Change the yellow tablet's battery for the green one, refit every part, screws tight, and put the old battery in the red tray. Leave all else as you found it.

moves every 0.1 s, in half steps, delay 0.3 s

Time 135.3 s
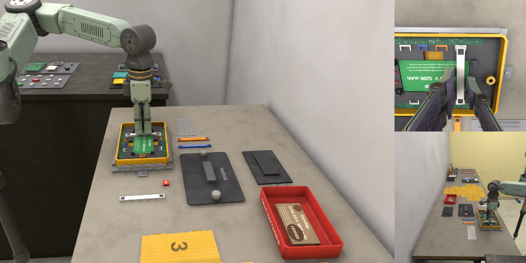C528 R464599446500600500486500599019e380531479

R605518511
R601528510500500498500
R584532509
R556532507
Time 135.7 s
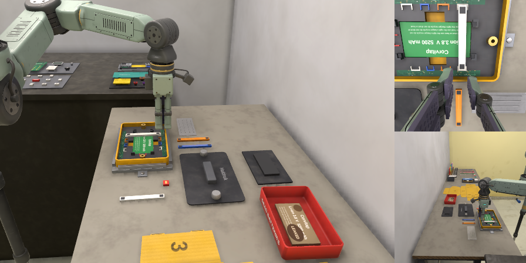C528 R480596448499600500486500599021e396530480

R529528503
R512520502
R504512499
R500506500
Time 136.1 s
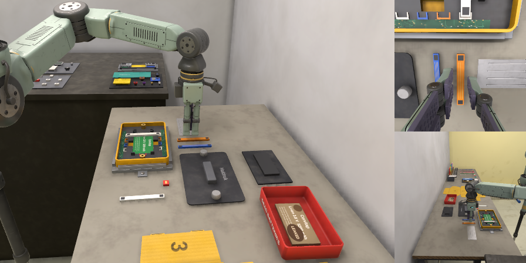C528 R498602450499600500486500599021e413534479

hold
hold
hold
R500506500
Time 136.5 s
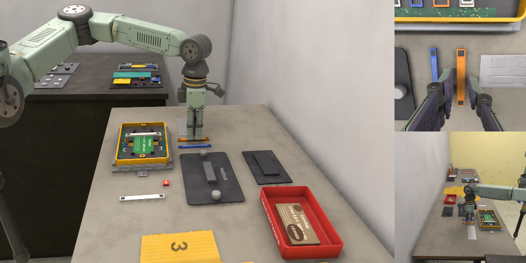C528 R500605450500600500486500599021e414536479

R500510502
R502512502
R502510500
R500508498
hold
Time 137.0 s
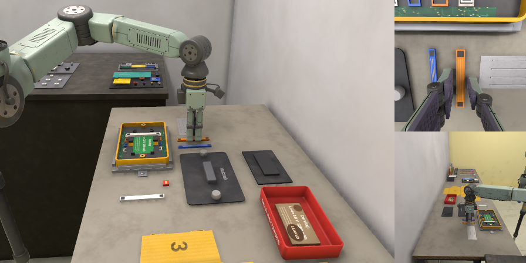C528 R499606450500600500486500599021e414537479

hold
R500500500500500500479
hold
hold
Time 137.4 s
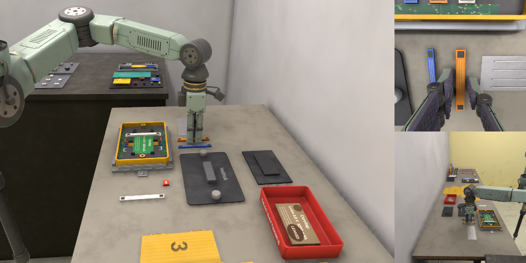C528 R500608450500600500486500599021e414537479

hold
hold
hold
hold
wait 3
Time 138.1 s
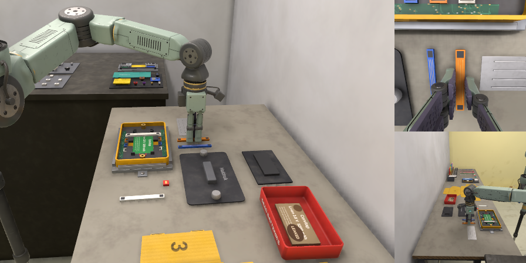C528 R500608450500600500486500599013e414537479

hold
hold
hold
hold
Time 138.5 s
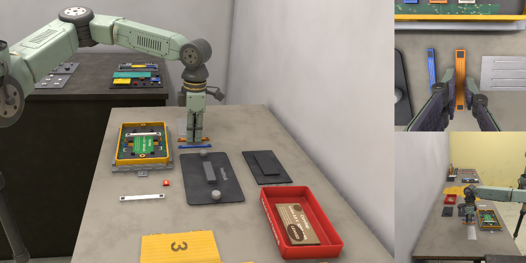C528 R500608450500600500486500599012e414537479

R500486500
R498470500
R489456498
R477450494
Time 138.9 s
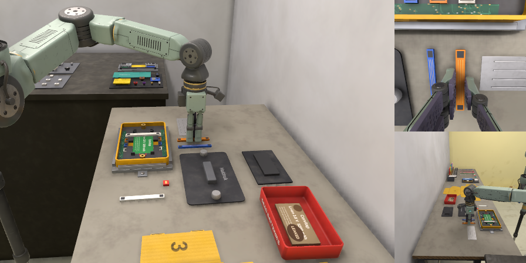C528 R500608450500600500486500599012e414537479

R444454483
R415466475
R394478469
R389488467e407490503
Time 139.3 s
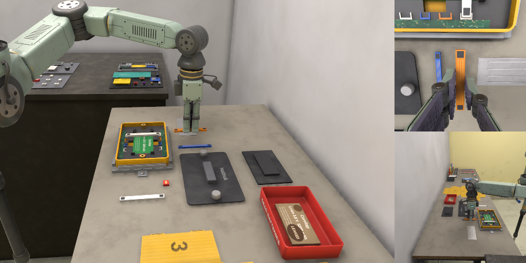C528 R496598449501600500486500599012e411533478

R398504470e415502502
R413518474e429508499
R443528483
R476532492
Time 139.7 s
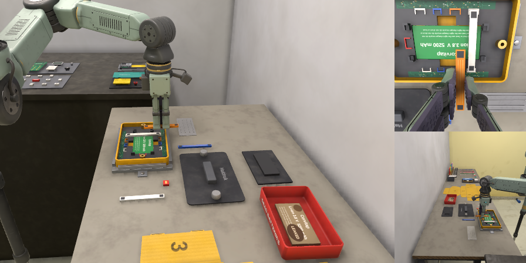C528 R474594442501600501486500599012e393528479

R494528499
R500516500
R500506500
hold
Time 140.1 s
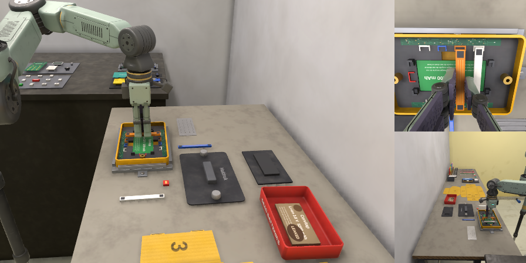C528 R464600439500600500486500599012e383530479

hold
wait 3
R500504498
R500506498
R500508500
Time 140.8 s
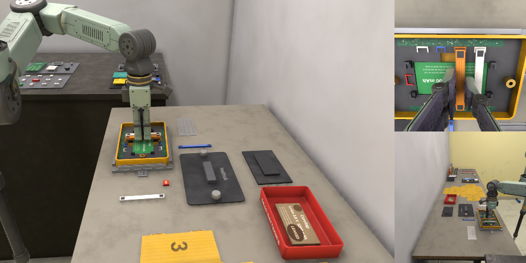C528 R464601439500600500486500599012e383531480

R500510500
R500512500
R500514500
R500518500
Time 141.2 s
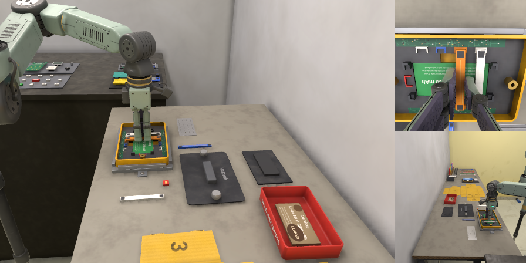C528 R464602439500600500486500599012e383532480

R500522500
R500526500
hold
hold
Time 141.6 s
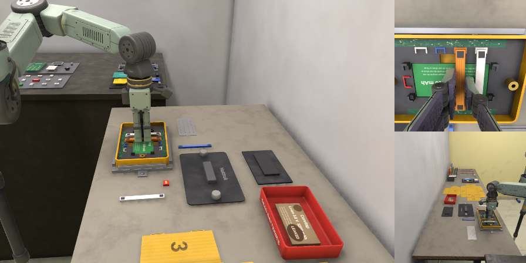C528 R464603439500600500486500599012e383532480

R500516500
R500508500
R500502500
R500498500
R500496500
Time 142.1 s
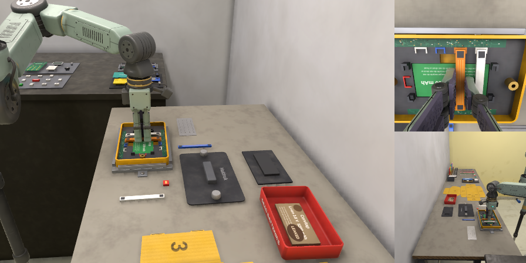C528 R464603439500600500486500599012e383532480

hold
hold
R500498500500500500510
R500498500500500500504
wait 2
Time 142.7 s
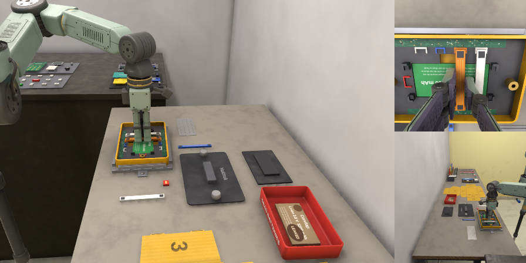C528 R464603439500600500486500599012e383532480

R500502500
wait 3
R500490500
R502478500
R512468500
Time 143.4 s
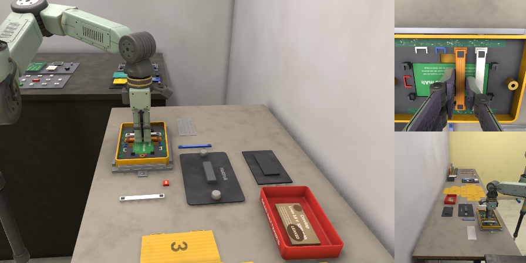C528 R464603439500600500486500599016e383532480

R528466499
R561476500
R589492502
R604510503
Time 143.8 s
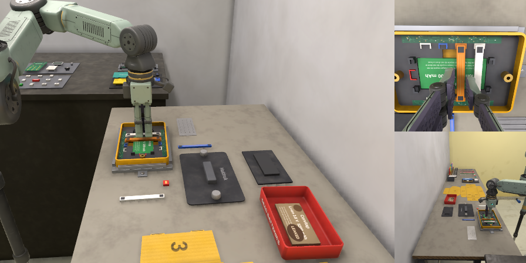C528 R465597439500600500486500599016e384530479

R608518503
R600528502
R585534502
R557532503
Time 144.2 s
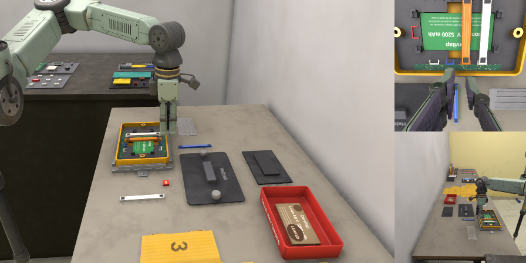C528 R484597440499600500486500599016e400529479

R533528501
R512522500
R504512501
R500506500
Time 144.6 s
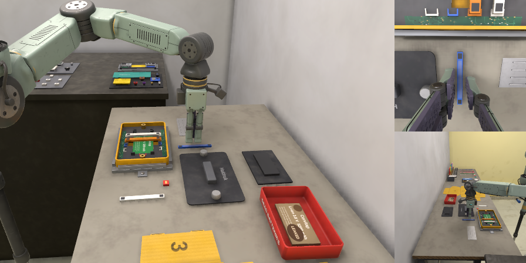C528 R500603440499600500486500599016e417533477

hold
hold
hold
R500504500
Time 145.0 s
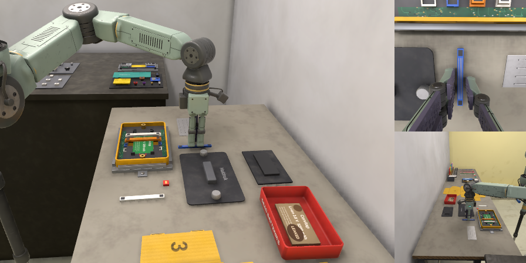C528 R501605440500600500486500599016e419534477

R500508500
R500512500
R500510500
R500508500
hold
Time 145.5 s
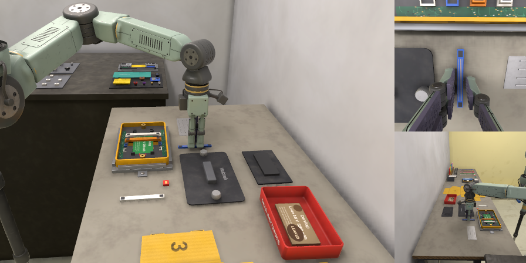C528 R501606440500600500486500599016e419535477

hold
R500500500500500500484
hold
hold
hold
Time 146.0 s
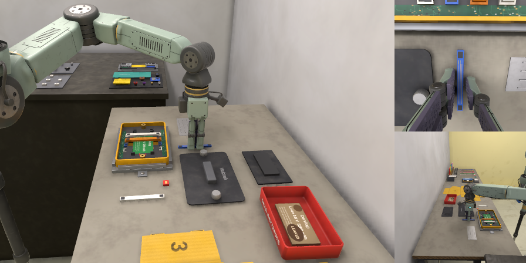C528 R501608440500600500486500599016e419536477

hold
hold
hold
hold
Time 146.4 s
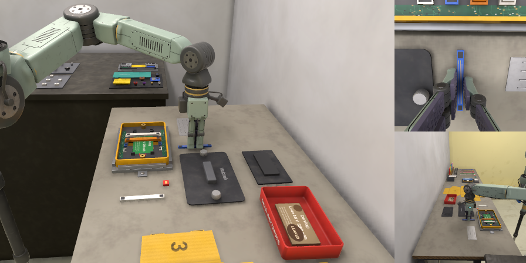C528 R501608440500600500486500599008e419536477

hold
hold
R500486500
R500472500
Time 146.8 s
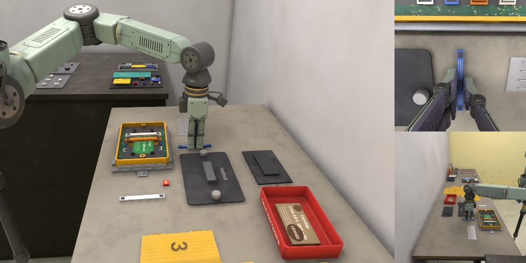C528 R501608440500600500486500599008e419536477

R489456498
R473450494
R442454489
R414468482e427482512
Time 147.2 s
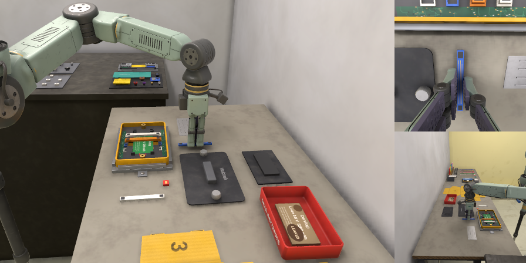C528 R501605440500600500486500599008e419534477

R395480479e416514522
R387490476e412526520
R395502479e419520511
R412516482
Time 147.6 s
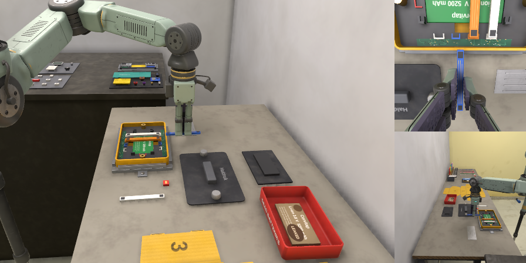C528 R489596438501600500486500599008e408529478

R445528487
R477532494
R494526499
R498514500
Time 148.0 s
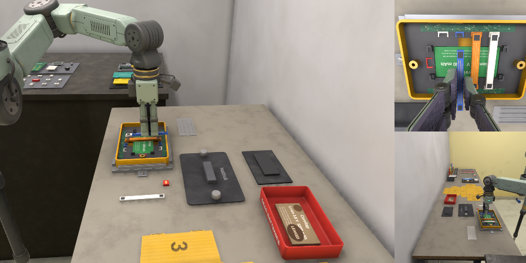C528 R467596433501600501486500599008e390533481

R500506500
hold
hold
hold
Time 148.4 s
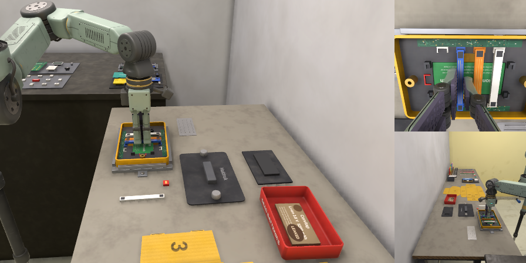C528 R464601432500600500486500599008e388535481

hold
R500502500
R500504500
R500506500
R500508500
R500510500
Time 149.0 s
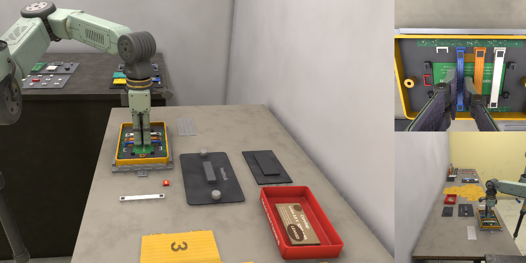C528 R464601432500600500486500599008e388535481

R500510500
R500514500
R500518500
R500522500
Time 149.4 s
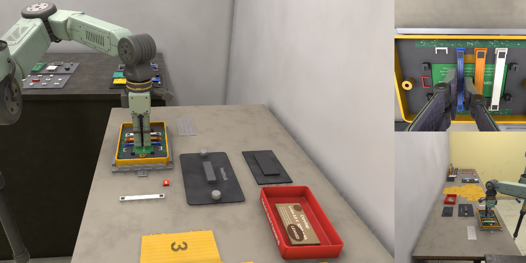C528 R464603432500600500486500599008e389536481

R500526500
hold
hold
R500516500
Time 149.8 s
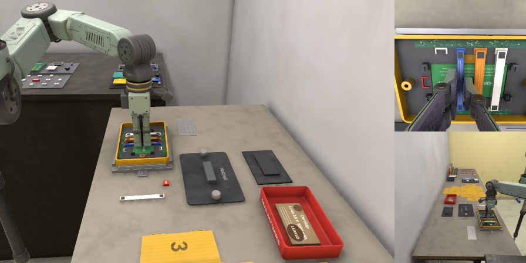C528 R464603433500600500486500599008e389536482

R500508500
R500502500
R500498500
R500496500
hold
